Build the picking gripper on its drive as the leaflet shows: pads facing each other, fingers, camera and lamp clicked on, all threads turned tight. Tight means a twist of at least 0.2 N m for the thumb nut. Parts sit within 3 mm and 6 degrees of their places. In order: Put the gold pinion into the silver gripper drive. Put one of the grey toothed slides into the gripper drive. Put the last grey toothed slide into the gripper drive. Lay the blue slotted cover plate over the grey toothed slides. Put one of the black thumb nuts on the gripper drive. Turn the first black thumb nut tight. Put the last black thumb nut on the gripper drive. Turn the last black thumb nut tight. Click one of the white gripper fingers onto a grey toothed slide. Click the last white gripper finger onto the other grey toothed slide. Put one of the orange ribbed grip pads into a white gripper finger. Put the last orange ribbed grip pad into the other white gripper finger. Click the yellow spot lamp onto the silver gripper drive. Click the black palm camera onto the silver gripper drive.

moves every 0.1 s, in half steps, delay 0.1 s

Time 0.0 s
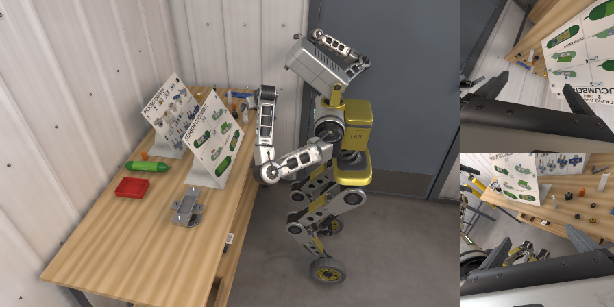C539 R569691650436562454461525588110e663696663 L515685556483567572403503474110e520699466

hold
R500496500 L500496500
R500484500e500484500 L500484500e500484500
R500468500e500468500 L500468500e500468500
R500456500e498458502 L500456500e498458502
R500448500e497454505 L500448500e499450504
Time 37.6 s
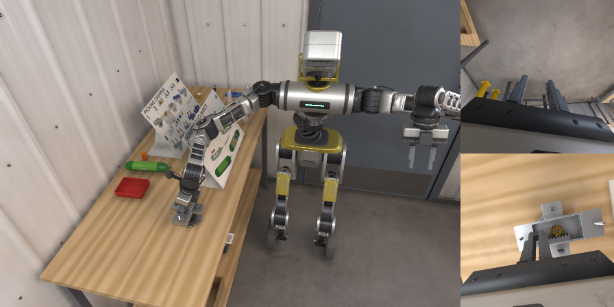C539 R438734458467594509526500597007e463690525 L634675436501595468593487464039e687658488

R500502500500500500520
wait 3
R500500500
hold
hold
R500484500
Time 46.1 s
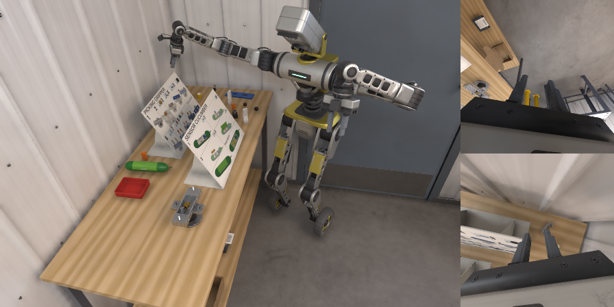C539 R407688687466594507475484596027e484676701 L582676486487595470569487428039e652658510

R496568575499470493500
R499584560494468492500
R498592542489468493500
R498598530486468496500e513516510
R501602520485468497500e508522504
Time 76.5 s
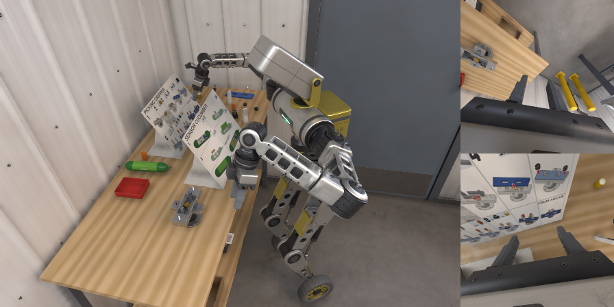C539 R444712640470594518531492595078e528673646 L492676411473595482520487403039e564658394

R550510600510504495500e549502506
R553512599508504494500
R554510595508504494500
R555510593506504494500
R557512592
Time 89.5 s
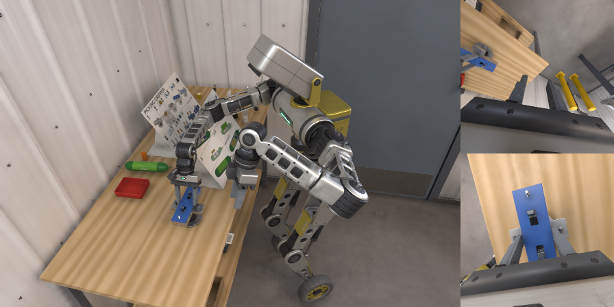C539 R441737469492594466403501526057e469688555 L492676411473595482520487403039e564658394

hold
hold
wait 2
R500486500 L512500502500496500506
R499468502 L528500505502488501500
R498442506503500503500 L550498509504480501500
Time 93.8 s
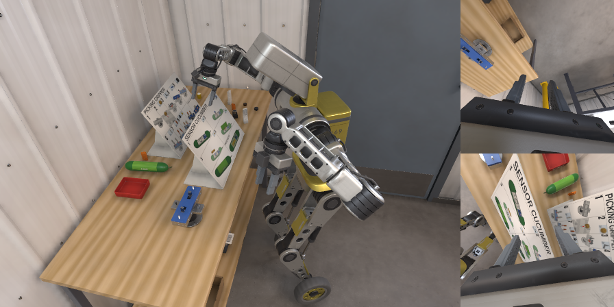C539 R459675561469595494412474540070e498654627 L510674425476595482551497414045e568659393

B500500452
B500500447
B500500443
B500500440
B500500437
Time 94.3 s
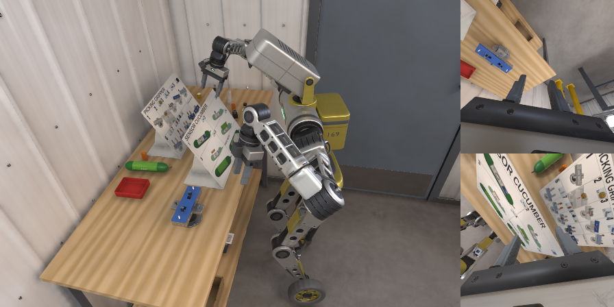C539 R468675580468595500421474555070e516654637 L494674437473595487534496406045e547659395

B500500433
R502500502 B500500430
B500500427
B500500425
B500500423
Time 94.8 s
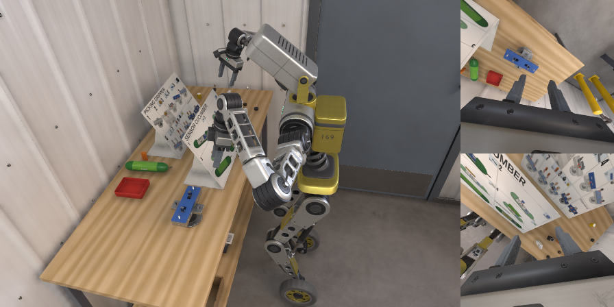C539 R489675607470595509440474576070e556654648 L472674462470595495506496400045e507659409

B500500421
B500500419
L501500502 B500500418
B500500417
B500500416
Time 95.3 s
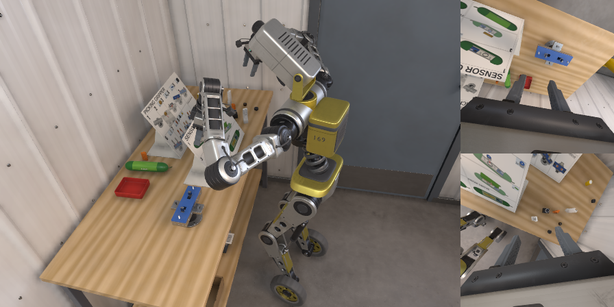C539 R515675626473595517464474589070e587654648 L459674491470595503478496403045e481659428

B500500416
B500500416
B500500416
B500500416
B500500417
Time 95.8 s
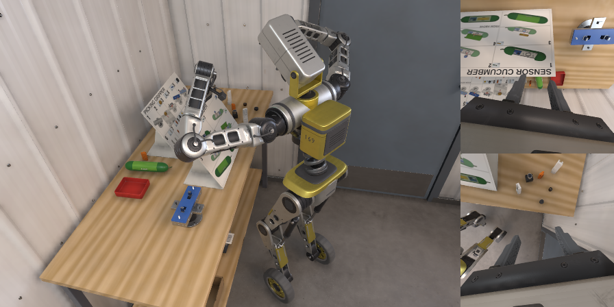C539 R555675638481595525498474596070e634654631 L455675532473595514445496417045e451659469

B500500418
B500500419
B500500421
B500500423
B500500425
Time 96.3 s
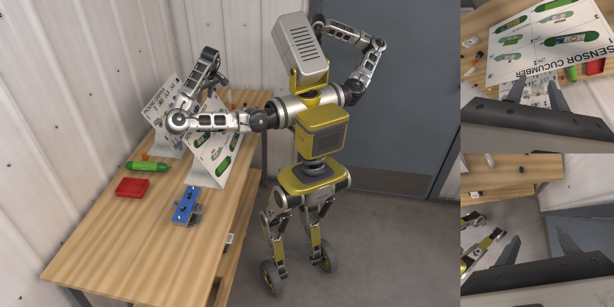C539 R588675638489595530525474593070e659654612 L462675564478595521424496435045e441659500

B500500428
B500500431
B500500433
B500500436
B500500440
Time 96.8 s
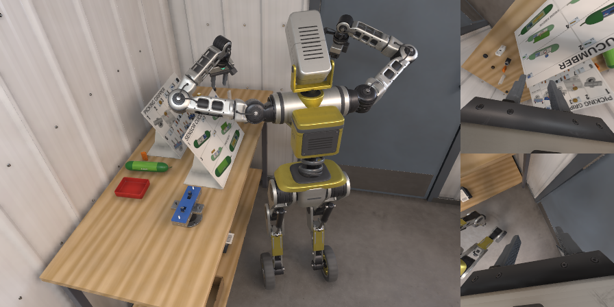C539 R619675628497595532549474583070e680654584 L478675592485595526409496459045e440659536

L498500500 B500500444
B500500448
R498500502 B500500452
B500500456
B500500460
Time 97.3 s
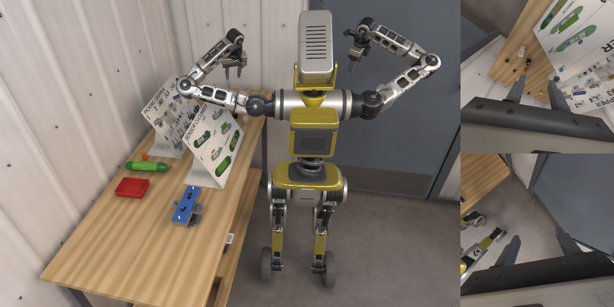C539 R640675615504595531566474570070e690654559 L494674610490595529402496479045e446659563

B500500464
B500500469
L500500498 B500500474
B500500479
B500500484
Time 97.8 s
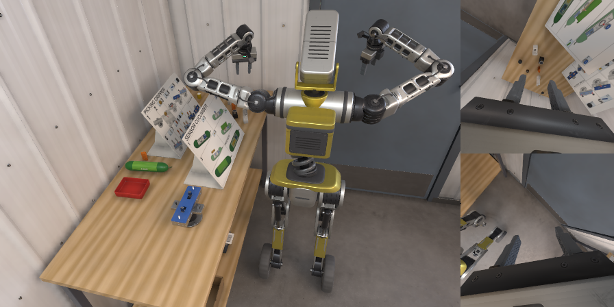C539 R652675605509595530575474561070e694654541 L507674619495595530400496493045e453659581

R498500501 L498500501 B500500489
B500500494
B503500499
B511500500
B524500500
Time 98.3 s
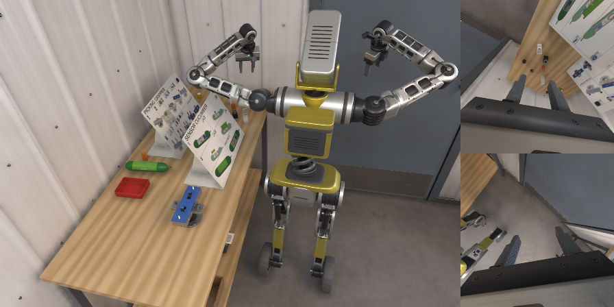C539 R654675603510595530577474558070e695654541 L510674621495595530400497496045e455660585

B537500500
R502502506498500501500 B547500500
B555500499
B560500499
B561500500
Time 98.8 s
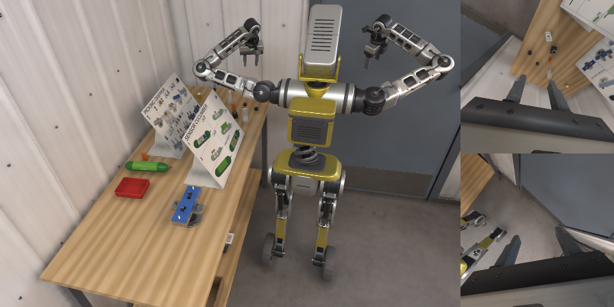C539 R662675626510595530577474558070e703654566 L518674644496595530400497496045e463660611

B558500500
B553500499
B546500499
B536500500
B523500500
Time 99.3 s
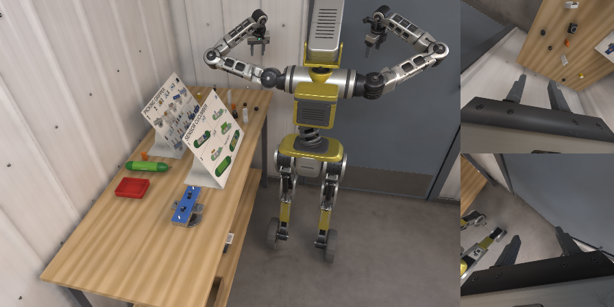C539 R671675652509595530577474558070e711654589 L527675671495595530400496496045e471659634

B510500500
hold
L499498496
hold
hold
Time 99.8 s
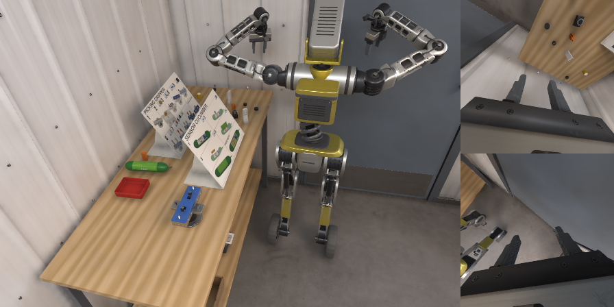C539 R673675658509595530577474558070e713654594 L529674676496595530400497496045e473659639

hold
hold
L492496509
L483498518500498500500
L467518535
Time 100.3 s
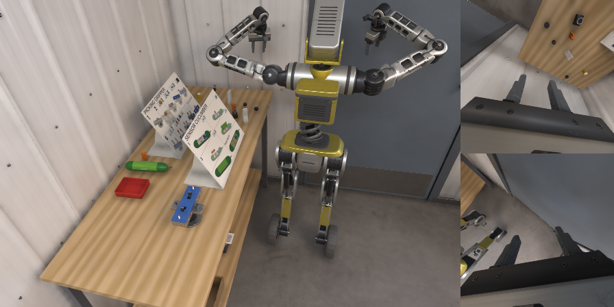C539 R673675658509595530577474558070e713654594 L527674679495595530400497495045e473660639

L453540550502496499500
L444554557503494501500
L441560560
L441564560503496501500
L441566558503494503500
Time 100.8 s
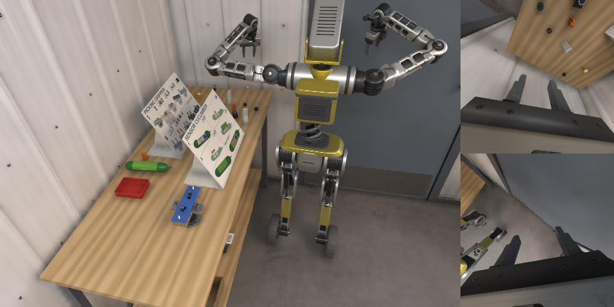C539 R673675658509595530577474558070e713654594 L512689694494595530400496492045e470673635

L442564558502492506500
L442564558502492506500
L439562559504494505500
L437560559504494505500
L437558559504492505500
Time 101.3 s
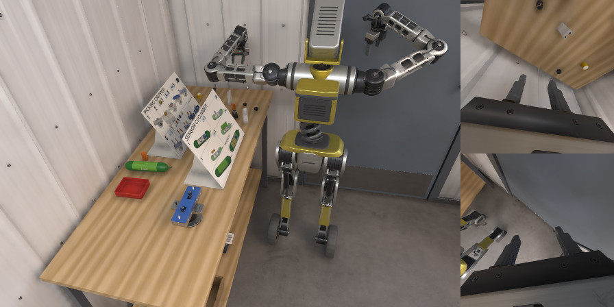C539 R673675658509595530577474558070e713654594 L495706710488594531401492485045e469677633

L439558561503492503500
L441562560504492501500
L440564556506492498500
L436562551505494496500
L431560548507494496500
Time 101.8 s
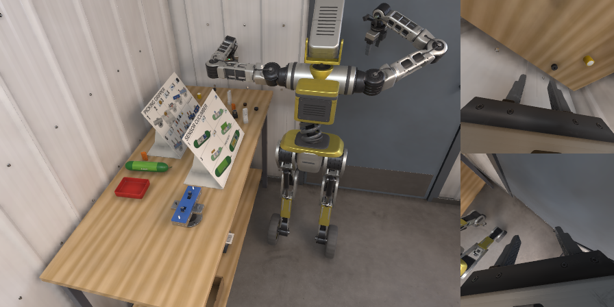C539 R673675658509595530577474558070e713654594 L480722724485594532403492478045e470675636

L431560547508492493500
L432562544508492493500
Re500500500 L440566537507494496500e517502535
L454566529507494496500
L476554516
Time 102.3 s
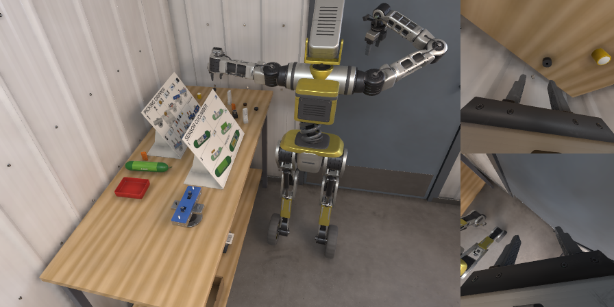C539 R673675658509595530577474558070e713654594 L462740735488593536404499471045e474673644

L492534509504498499500
L501518502
L500508500
hold
hold
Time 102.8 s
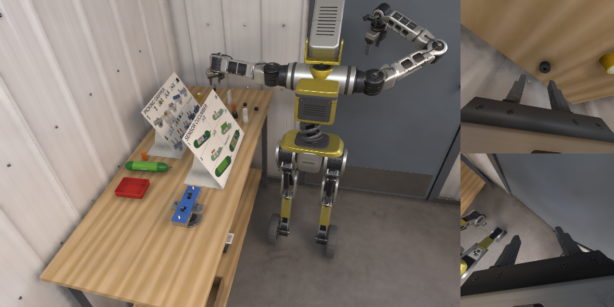C539 R673675658509595530577474558070e713654594 L460747736488592537405500470045e476674648

L503500501
hold
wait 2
L496506493
L491516486
L489530485498500501500
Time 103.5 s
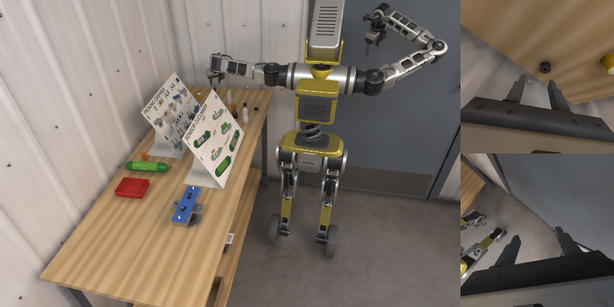C539 R673675658509595530577474558070e713654594 L460748736488592537405500470045e476675647

L492538488
L496534493
L499524498
L500512500
L500504500
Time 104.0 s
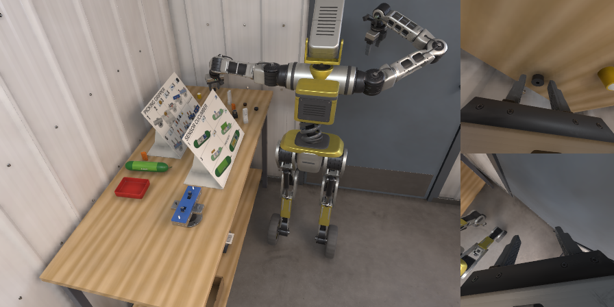C539 R673675658509595530577474558070e713654594 L458755733488592537405500470045e476676648

hold
hold
L500500500500500500460
L500500500500500500460
L500500500500500500460
L500500500500500500490
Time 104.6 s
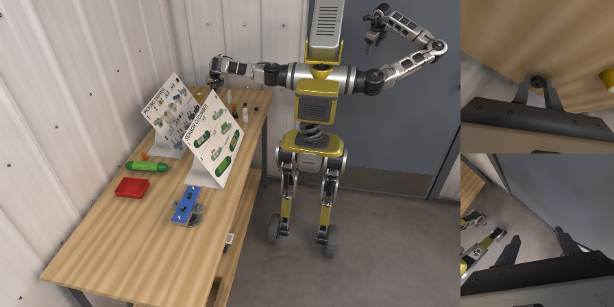C539 R673675658509595530577474558070e713654594 L458756733488592537405500470025e476676648

L500500500500500500490
L500500500500500500490
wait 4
L500484500
L503466497500498500500
L520444490500492500500
L536426481498484501500
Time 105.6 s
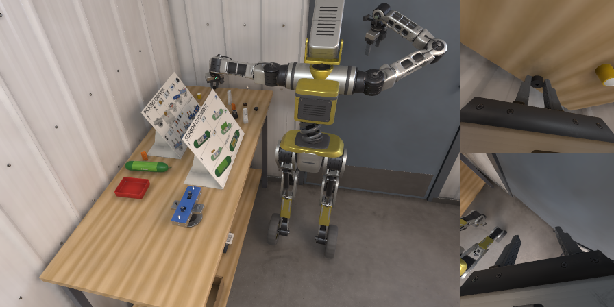C539 R673675658510595530577474558070e713654594 L459751733488592536405500468025e475675646

L550418472497482499500
L557416468497480499500
L560418465497480499500
L564422463499482498500
L567422465499482496500
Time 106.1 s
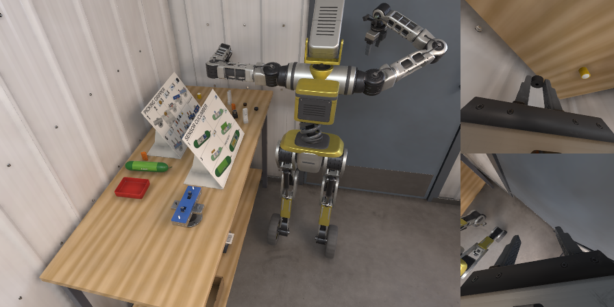C539 R673675658509595530577474558070e713654594 L474728724482593533412500452025e470675636

L567422465498482494500
L568424464500482494500
L570426464501482496500
L570424464499480496500
L568424462497480499500
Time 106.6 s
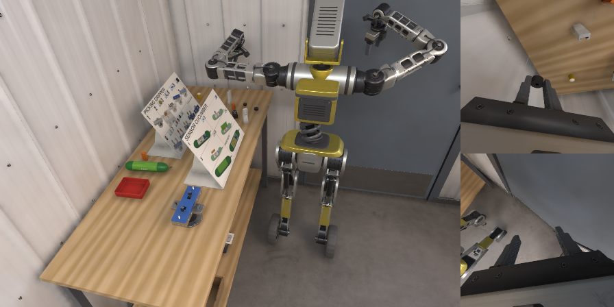C539 R673675658510595530577474558070e713654594 L494704713480593530423504436025e470673637

L568426462497482503500
L566428463497482505500
L558440470497484505500
L545454476497488503500e522462529
L540460479498490501500e517450516
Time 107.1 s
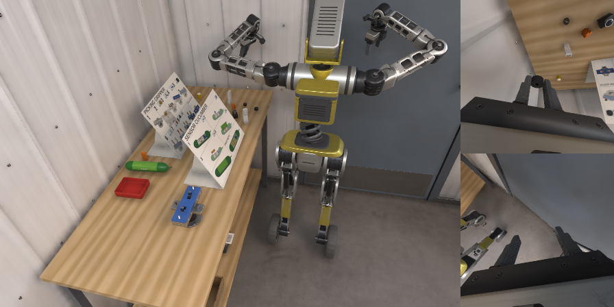C539 R673675658510595530577474558070e713654594 L509688705472592526433501425025e475667645

L532464482501490502500e514448506
L524470484499492503500e514456504
L516482491e509472501
L507494496500498500500
L502500499
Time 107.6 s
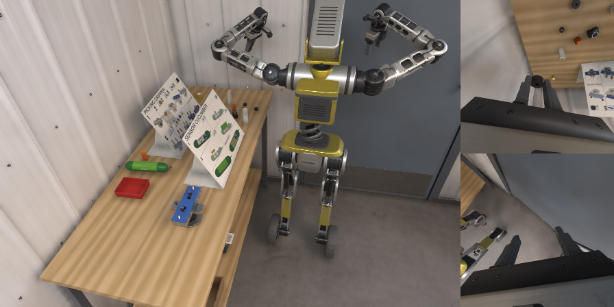C539 R673675658509595530577474558070e713654594 L515680701469592524439500421025e479655647

hold
hold
B499500503
B499500509
B500500512
B500500508
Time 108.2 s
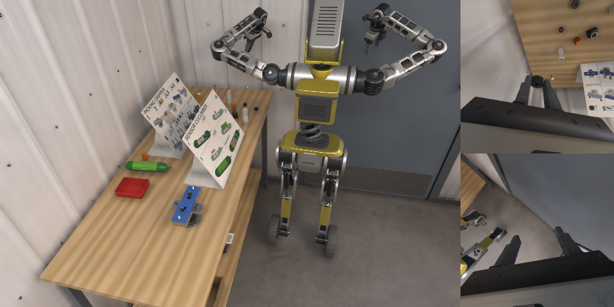C539 R672675659509595530576474559070e713654596 L514680700469592523440500420025e478655646

B494500502
B484500500
B473500500
B462500500
B453500500
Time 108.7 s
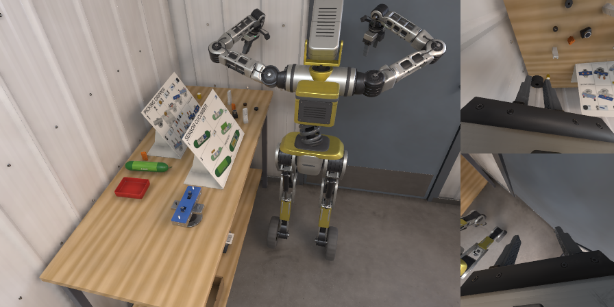C539 R668675652509595530575474560070e709654587 L510680691468592523441500419025e474655634

B445500500
B440500500
B437500500
B436500500
B437500500
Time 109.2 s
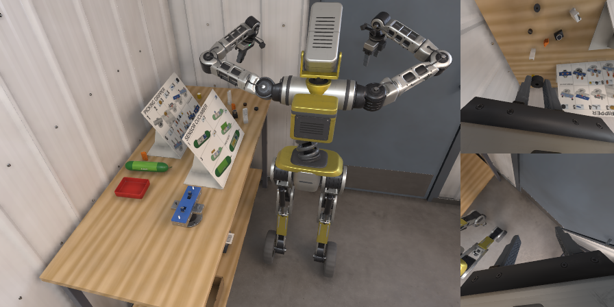C539 R660675625509595530575474560070e701654562 L501680663468592523441500419025e466655609

B440500501
B445500501
B451500500
B460500500
B470500500
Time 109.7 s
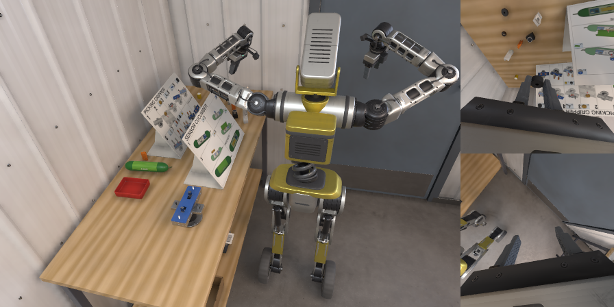C539 R650675594509595530575474560070e692654531 L491680632469592523441500419025e456655578

B480500500
B491500500
B498500503
B501500509
B501500516
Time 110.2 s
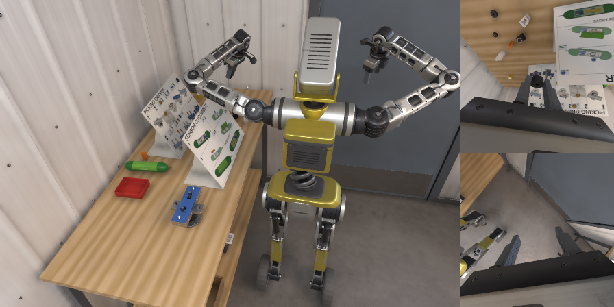C539 R647675585508595530575474561070e689654524 L488680623468592523442500419025e453655567

B500500523
R498500500 L498500499 B499500531
B499500538
B499500544
B500500550
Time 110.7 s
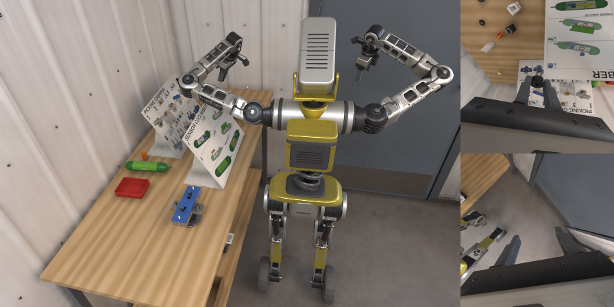C539 R638675593505595531569474568070e686653535 L476680615466592519450500414025e447655557

B500500555
L498500500 B500500560
R498500500 L498500498 B500500565
B500500570
B500500574
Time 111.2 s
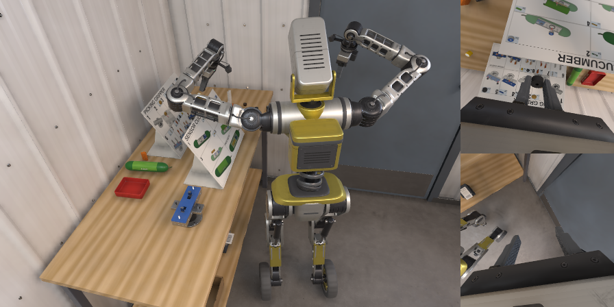C539 R614675609498595531550474583070e673653568 L451680589463592511473500404025e437656522

B500500576
B500500578
B500500580
B500500582
B500500582
